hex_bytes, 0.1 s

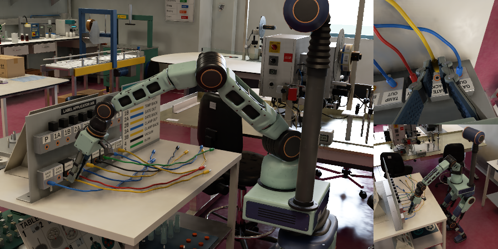R -363 589 1498, -44 88 16, -34 0 -94, 13. Base. Camera 678, 1 26 97, 100 -3 0

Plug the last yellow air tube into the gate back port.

7E57FF8318487F7883FFF800800800
